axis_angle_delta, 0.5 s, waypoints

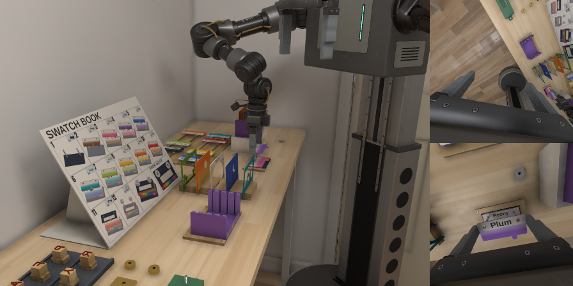R 321 -171 69, 0 0 -100, -69 -73 0, 100. L 551 349 440, 0 0 -100, 0 -100 0, 110. Base. Camera 1027 947 494, -42 -86 -30, -90 44 0

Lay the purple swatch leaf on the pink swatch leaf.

right position: 0.1 0.1 -1.6; rotation: 0.02 0.02 -1.00 0.5; gripper: 9.7
left position: 0.0 0.0 0.0
base: 0.0 0.0 0.0
